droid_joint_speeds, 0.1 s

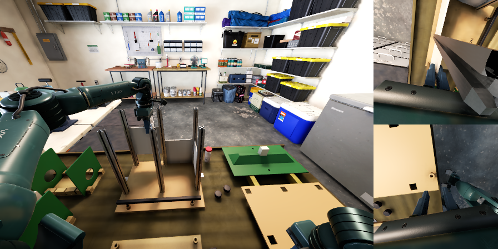R joints 97 60 -117 140 -105 74 144, 284 -206 109, 1 0 -100, -89 -46 -1, 34. L joints 105 51 -105 72 -77 94 -47, 525 368 243, -8 -3 -100, -92 -38 8, 6. Torso joints 490. Base. Head 19 31. Camera 114 29 571, 81 28 -51, 33 -94 0

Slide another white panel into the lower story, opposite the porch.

[0.00, 0.00, 0.00, 0.00, 0.00, 0.00, 0.00, 0.69, -0.31, 0.02, -0.04, 0.05, -0.10, -0.33, 0.01, 0.95, 0.001, 0.000, 0.000, 0.00, 0.00, 0.00]
